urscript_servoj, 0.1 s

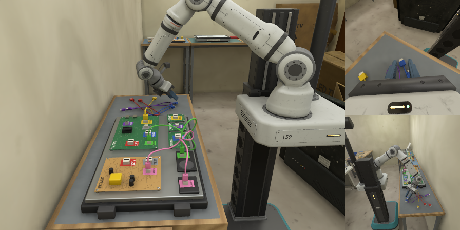R joints 116 52 94 -43 66 145, -291 -393 47, -41 56 -71, 80 60 2, 30. Torso joints 551. Base. Camera 873 -448 468, -91 4 -41, 5 100 -1
servoj([2.0328, 0.9022, 1.6330, -0.7483, 1.1549, 2.5335])
rq_move(186)
set_torso([0.551])
set_base([0.000, 0.000, 0.0000])

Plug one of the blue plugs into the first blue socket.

servoj([2.0407, 0.9184, 1.6322, -0.7613, 1.1373, 2.5411])
set_base([0.000, 0.000, -0.0001])
